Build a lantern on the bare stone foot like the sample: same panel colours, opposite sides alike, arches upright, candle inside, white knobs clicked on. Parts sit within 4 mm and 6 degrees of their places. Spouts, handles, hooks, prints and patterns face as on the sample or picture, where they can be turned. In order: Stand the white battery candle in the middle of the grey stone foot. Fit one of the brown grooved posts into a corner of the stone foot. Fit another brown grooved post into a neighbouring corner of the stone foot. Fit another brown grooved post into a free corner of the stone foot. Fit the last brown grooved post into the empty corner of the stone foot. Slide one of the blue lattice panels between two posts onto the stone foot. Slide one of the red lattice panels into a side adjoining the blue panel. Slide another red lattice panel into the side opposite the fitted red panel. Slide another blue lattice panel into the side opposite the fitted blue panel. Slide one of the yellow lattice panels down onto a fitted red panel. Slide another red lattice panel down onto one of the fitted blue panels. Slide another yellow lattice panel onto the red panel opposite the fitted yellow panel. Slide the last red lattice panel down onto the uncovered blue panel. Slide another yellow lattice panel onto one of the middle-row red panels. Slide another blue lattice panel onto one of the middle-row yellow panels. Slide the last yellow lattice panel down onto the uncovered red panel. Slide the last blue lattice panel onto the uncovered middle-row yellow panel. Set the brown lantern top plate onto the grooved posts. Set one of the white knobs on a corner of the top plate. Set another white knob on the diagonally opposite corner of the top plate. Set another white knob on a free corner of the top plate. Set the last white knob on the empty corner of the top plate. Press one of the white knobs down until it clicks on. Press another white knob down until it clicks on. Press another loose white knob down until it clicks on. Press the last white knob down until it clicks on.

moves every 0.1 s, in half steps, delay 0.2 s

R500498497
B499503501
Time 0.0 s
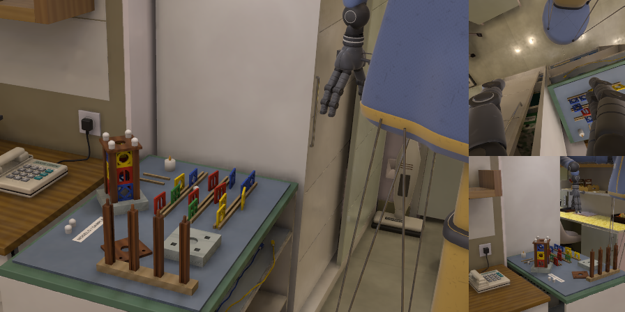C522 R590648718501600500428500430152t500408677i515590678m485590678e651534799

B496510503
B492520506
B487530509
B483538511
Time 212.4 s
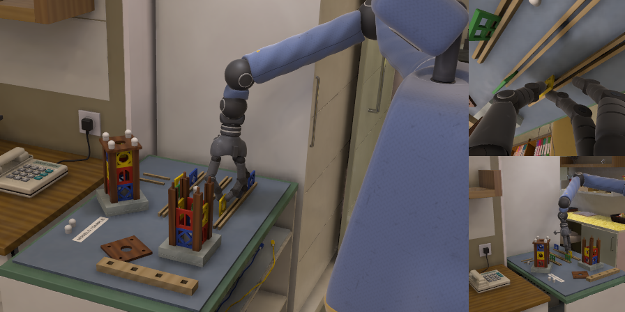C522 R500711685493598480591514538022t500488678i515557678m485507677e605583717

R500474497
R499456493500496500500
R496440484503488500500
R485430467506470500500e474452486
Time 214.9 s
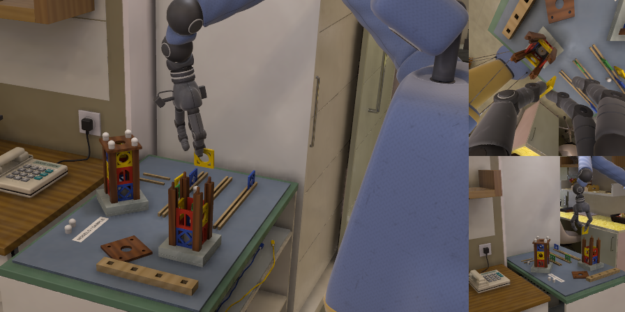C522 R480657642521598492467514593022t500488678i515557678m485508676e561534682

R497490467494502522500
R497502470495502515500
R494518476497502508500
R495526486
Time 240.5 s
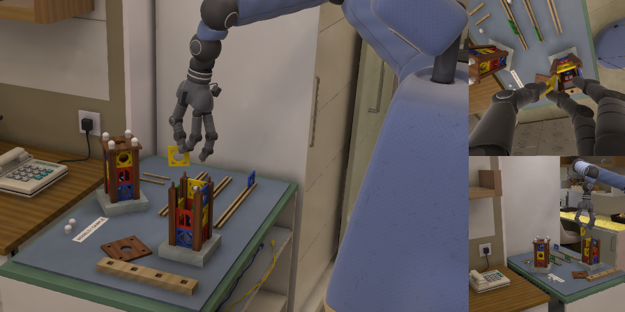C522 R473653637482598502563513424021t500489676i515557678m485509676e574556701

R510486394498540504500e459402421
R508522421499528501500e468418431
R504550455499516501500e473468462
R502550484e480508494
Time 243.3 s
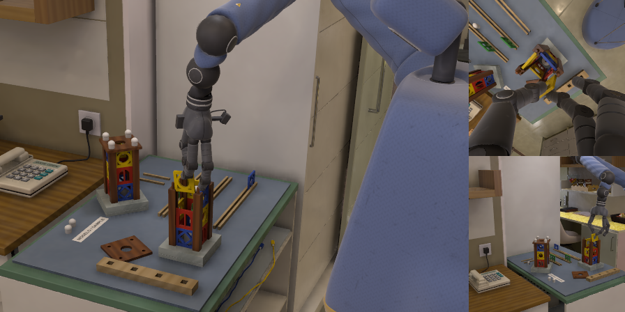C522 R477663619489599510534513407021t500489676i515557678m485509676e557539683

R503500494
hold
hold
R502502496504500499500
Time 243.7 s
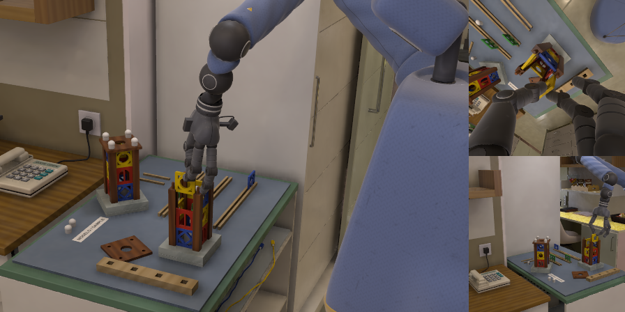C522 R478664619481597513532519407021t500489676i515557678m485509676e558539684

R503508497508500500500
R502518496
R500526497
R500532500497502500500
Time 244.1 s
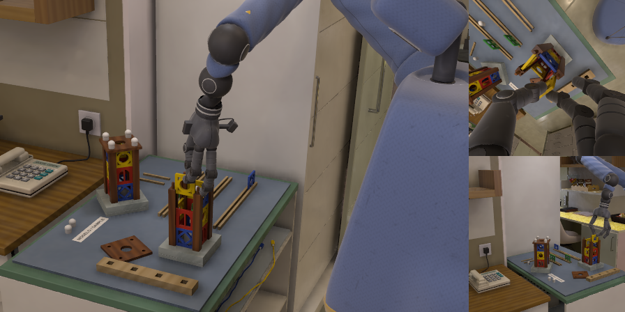C522 R479666619481597516532522408021t500489676i515557678m485509676e556539682

R501536499496502501500
R501534499496502501500e499528517
R501526499496502501500
R502510496497502500500
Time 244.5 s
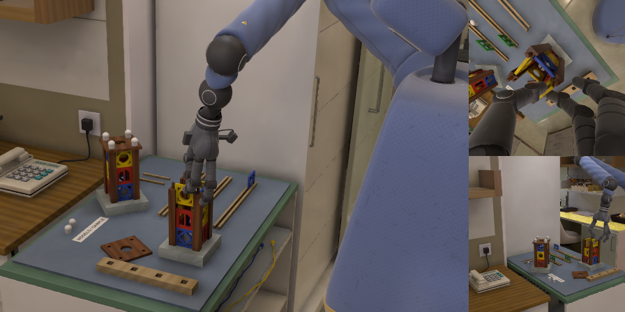C522 R479674619481597514531520407021t500489676i515557678m485509676e554544684

R502502496
hold
hold
Rt500497500m500512501
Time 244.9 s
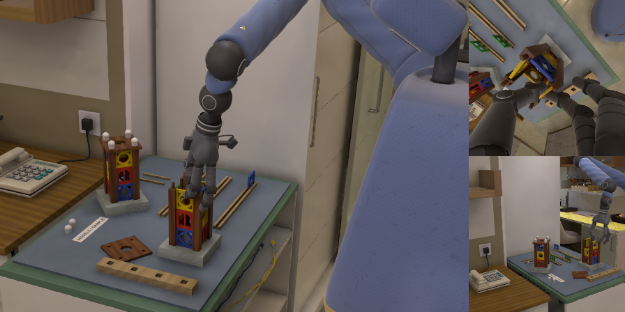C522 R479676619481597513530518407021t500489676i515557678m485509676e553546685

Rt500495500m500511500
Rt500494500m500510499
Rt500498500m500508501
Rt500501500m500504502
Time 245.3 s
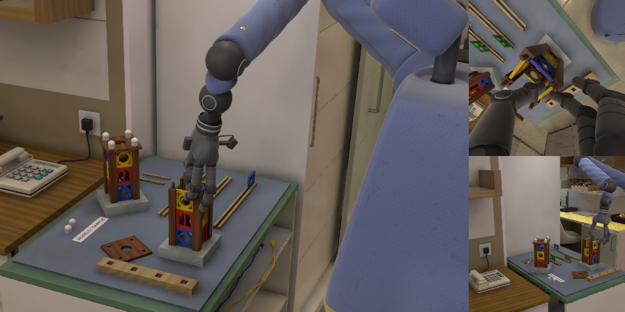C522 R479676619481597513530518407029t500486676i515557678m485517676e553546685

Rm500501502
hold
Rt500501501m500498501
hold
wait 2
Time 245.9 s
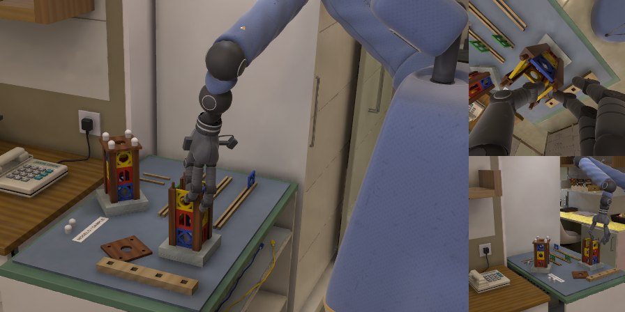C522 R479676619481597513530518407031t500486677i515557678m485521678e553546685

hold
R501494499
R501488499
R501478499
R500468497
R500446497
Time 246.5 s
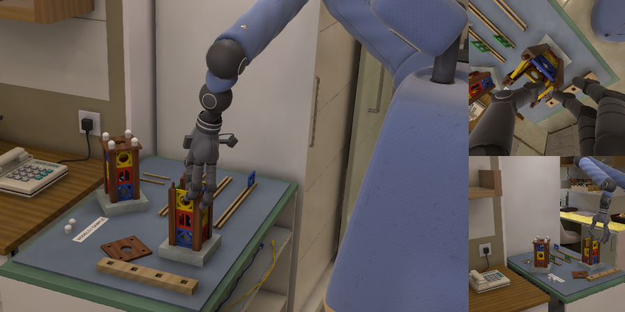C522 R479675619481597513530518407030t500486677i515557678m485521678e554546685

R501424501500502500500e537458498
R511414523499510499500e556456505
R520422547499520499500e570468519
R532464577496532498500e571500538
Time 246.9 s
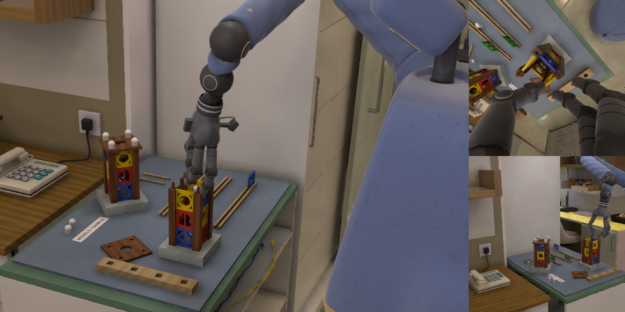C522 R479662620481597513529518406030t500486677i515557678m485521678e559539685

R536510600494542497500e566528550
R539540612494548497500e562542554
R539548609497548497500e560514534
R542546606499546499500e557510526
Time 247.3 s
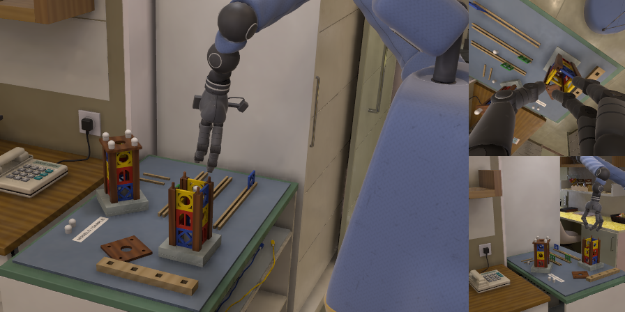C522 R486658638486598513504514401030t500486677i515557678m485521678e574538692

R542544603500546500500e554530534
R543546607500546500500e554546543
R540548610500546500500e551548540
R539548609500546500500e548548534
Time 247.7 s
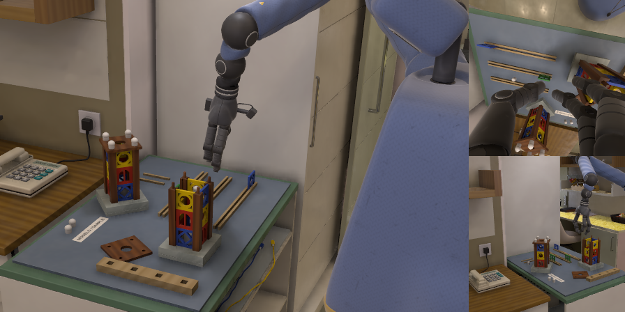C522 R494667659491598515474512404030t500486677i515557678m485521678e587542699

R541548607501546499500e543546531
R542546606503546500500e540546528
R541546607503546500500e537546525
R541546607506546500500e536546524
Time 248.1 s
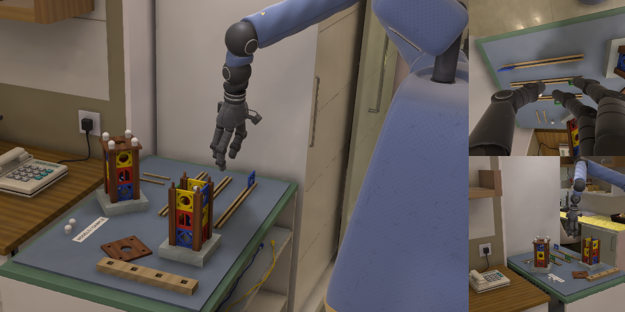C522 R504680686498599516440512421030t500486677i515557678m485521678e598552707

R541546607506546500500e530544521
R539546606506544500500e529542519
R538544599506542500500
R530544579507534502500e518552519
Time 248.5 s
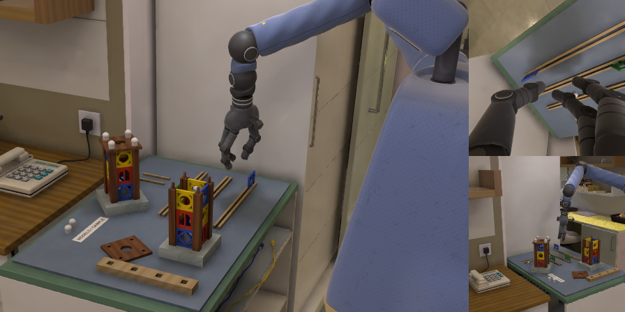C522 R513691710504598518417513446030t500486677i515557678m485521678e606561712

R522546556506524500500
R512538530504512502500
R503526509503504500500
R499512499
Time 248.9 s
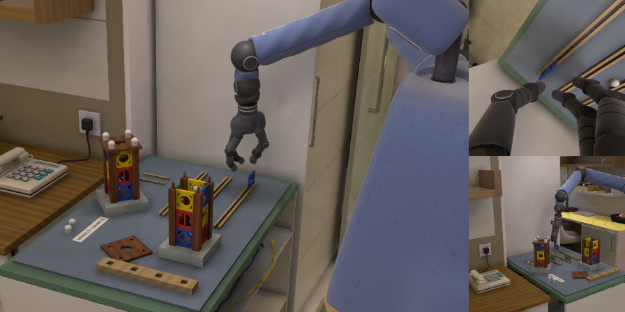C522 R519701726509598519407515467030t500486677i515557678m485520678e610570715

R497502497501500501500
hold
hold
hold
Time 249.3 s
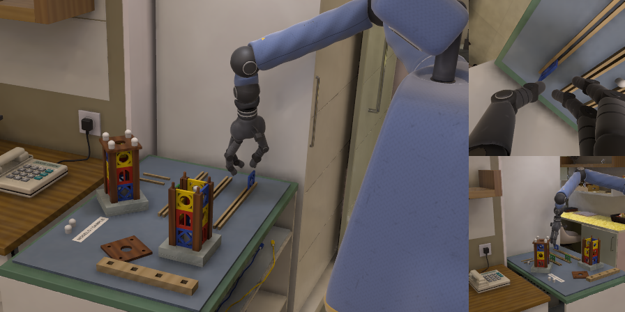C522 R519704727508598520406514468030t500486677i515557678m485520678e609573716

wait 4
R503496489
R505498479
R511502468
R515506461
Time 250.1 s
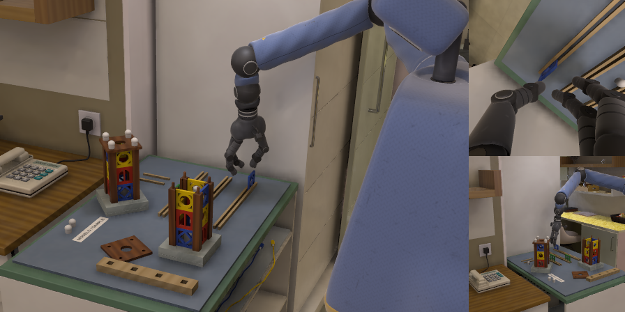C522 R519704726508598520406514468030t500486677i515557678m485520678e610573716

R511516471
R505526485
R500526494e487514501
R496518498
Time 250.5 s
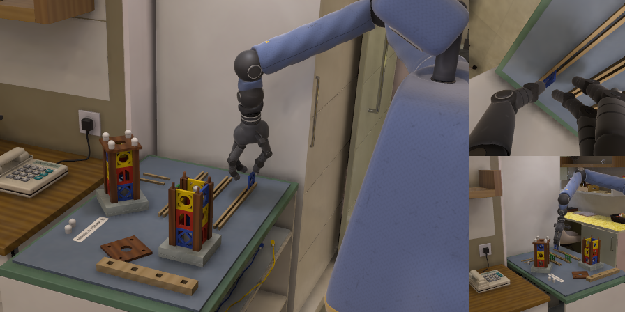C522 R522706720508598520406514468030t500486677i515557678m485520678e610574716

R496506498
hold
hold
hold
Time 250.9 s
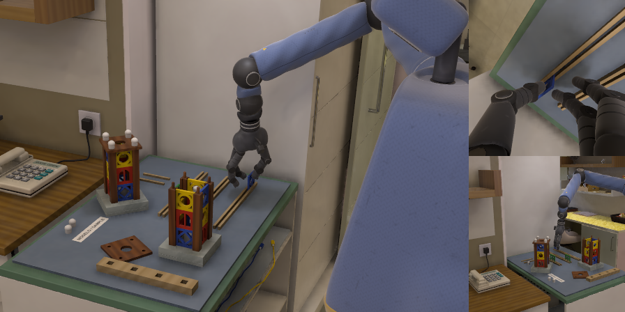C522 R521711720508598520406514468030t500486677i515557678m485520678e608576716

hold
R499498499t500502500m500488499
hold
hold
hold
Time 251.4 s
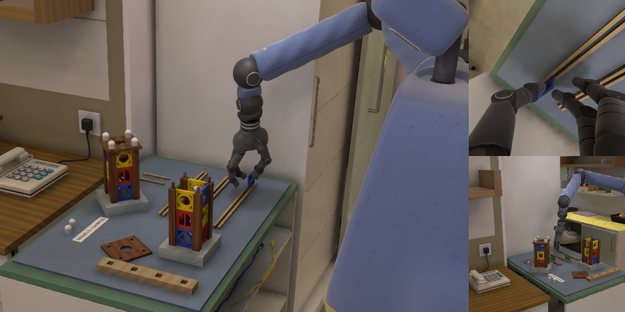C522 R521711720508598520406514468030t500486677i515557678m485520678e608576716

Rm500497499
Rt500501499m500496498
Rm500495497
Rt500502498m500494497
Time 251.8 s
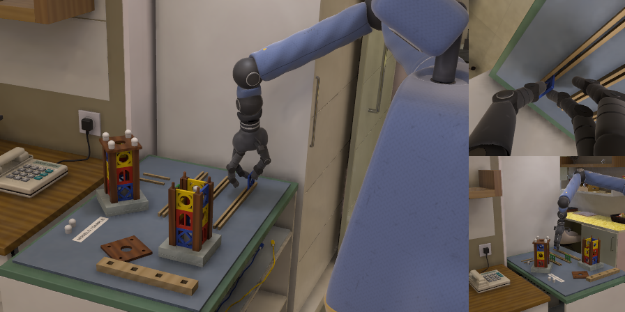C522 R521711720508598520406514468023t500487677i515557678m485510677e608576716

hold
Rt500503499
Rt500504500m500496499
hold
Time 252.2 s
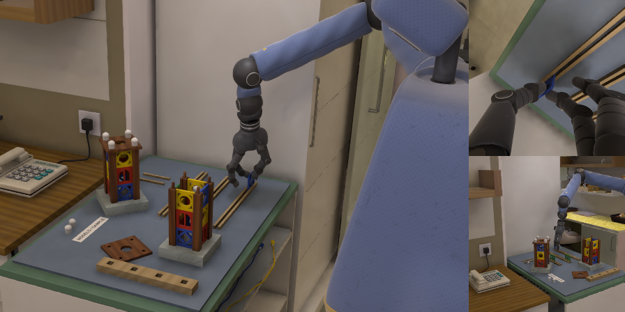C522 R521711720508598520406514468022t500487676i515557678m485508676e608576716

R500494497
R502484496
R500470494
R493448487
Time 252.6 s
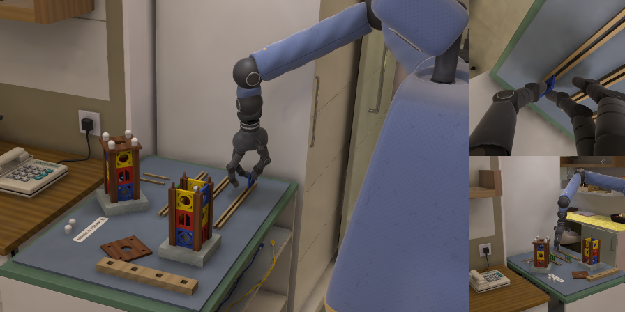C522 R521711720508598520406514468022t500488677i515557678m485508677e608576716

R484432471e492468491
R465428442e464460485
R449434416e440460480
R439438406e429464477
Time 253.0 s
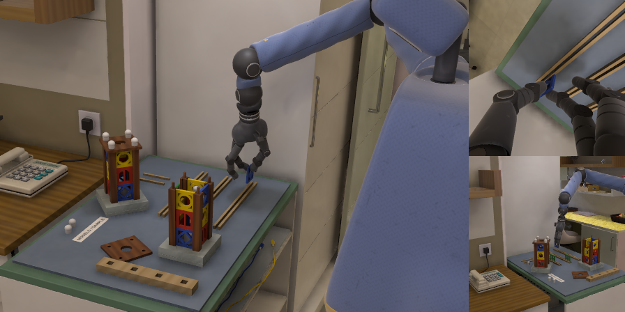C522 R519702717508598520406514468022t500488677i515557678m485508677e609571715

R438438402e420444465
R438440402499500499500e417430455
R438438402e421440454
R439438403e428458458
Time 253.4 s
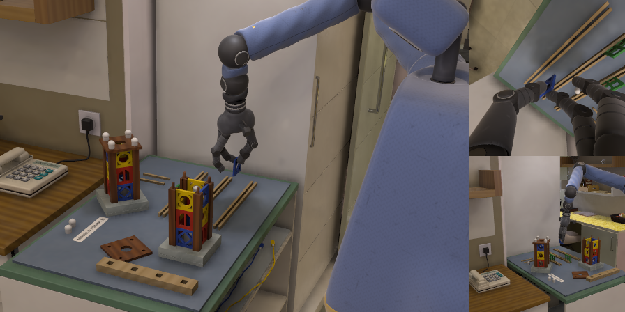C522 R507688699508598520406514468022t500488677i515557678m485508677e595560709

R441438405e431466458
R441440405e431454450
R441440405e429436433
R441440405499498499500e431440430
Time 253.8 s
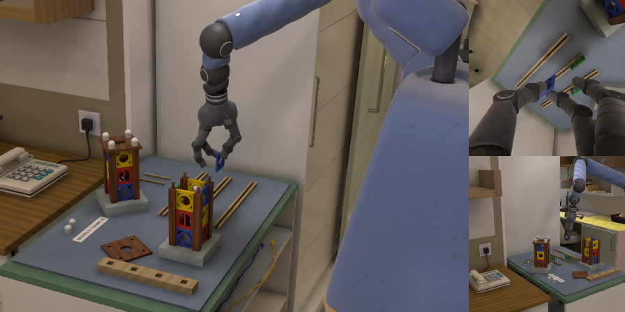C522 R496677681508598521406515468022t500488677i515557678m485508677e578548699

R439438403e436452434
R439440403e437440419
R439438403e440440413
R439440403e443458422
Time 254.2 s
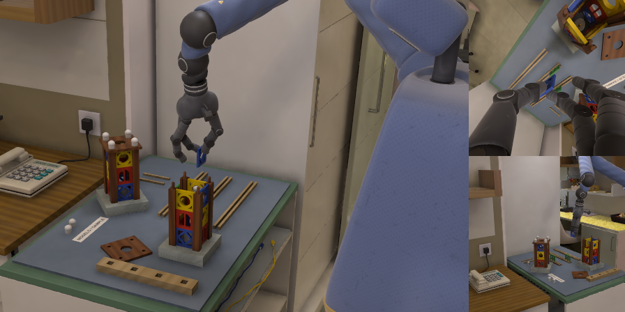C522 R481663658509598520407515467022t500488677i515557678m485508677e563535684

R441446405e448454412
R451478422e450468423
R464514438e451500453
R480534467
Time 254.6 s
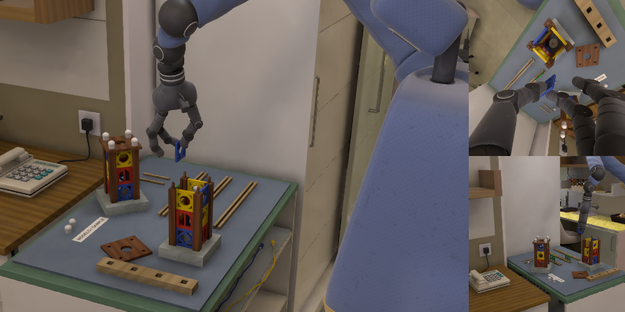C522 R469652640509598520407515467022t500488677i515557678m485508677e551522664

R492530488
R500516497
hold
R502498496
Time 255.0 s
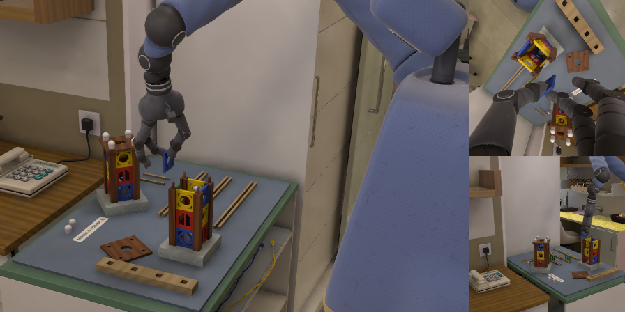C522 R462656630509598520407515467022t500489677i515557678m485508677e543523658

hold
hold
hold
hold
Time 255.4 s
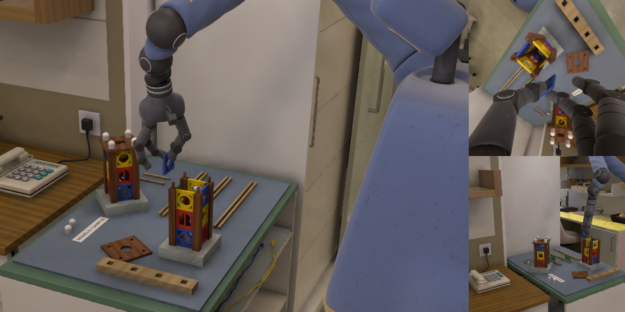C522 R462656630509598520407515467022t500489677i515557678m485508677e543523658

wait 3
R502498496
hold
hold
R509496495497500500500
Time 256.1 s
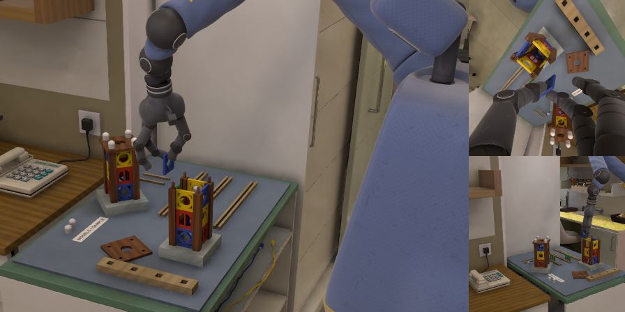C522 R463657630509598520407515467022t500489677i515557678m485508677e543524658

R517494495493500501500
R529492492489500502500
R534494490487500504500
R529506490490500504500
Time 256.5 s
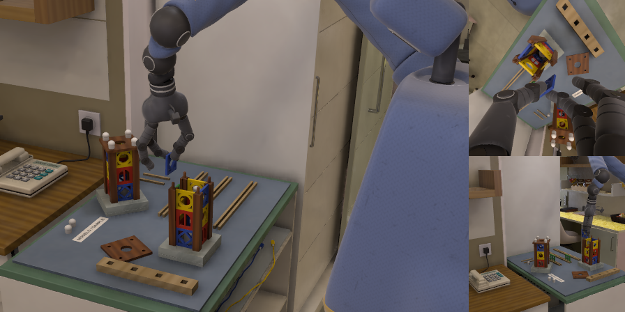C522 R465656629508598517407513467022t500489677i515557678m485508677e545524661

R517520492
R506524492e493514507
R500520494
R500514497
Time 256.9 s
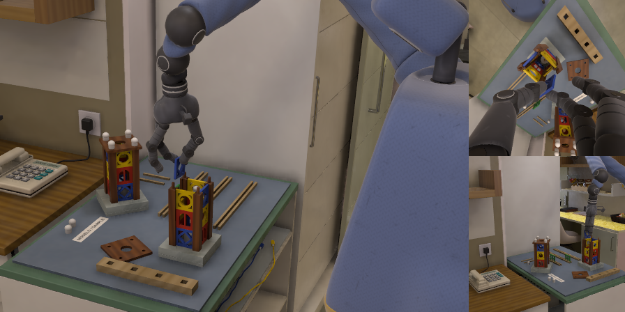C522 R470658628506599511407509466022t500489677i515557678m485508677e551526669

R501512499
R503506497501500499500
R500504494506500497500
R498504489513500496500
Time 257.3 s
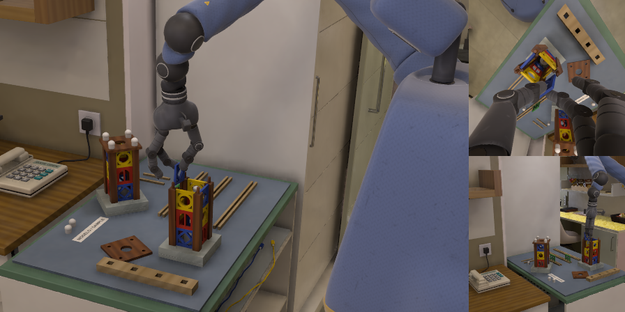C522 R470662628506599511407510466022t500489677i515557678m485508677e550528669

R495508486519500494500
R496506487514500495500
hold
hold
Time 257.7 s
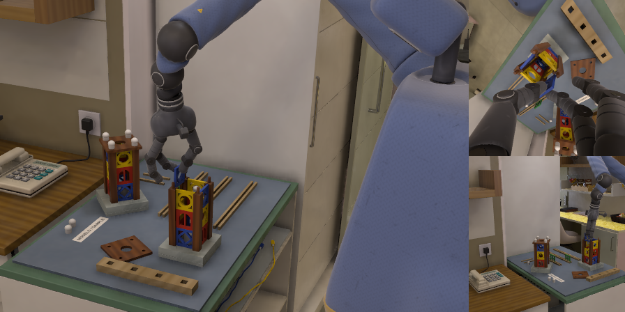C522 R469664626510597520407516467022t500489677i515557678m485508677e543527662

hold
R500502497500500497500
R499508496502500496500
R499518496
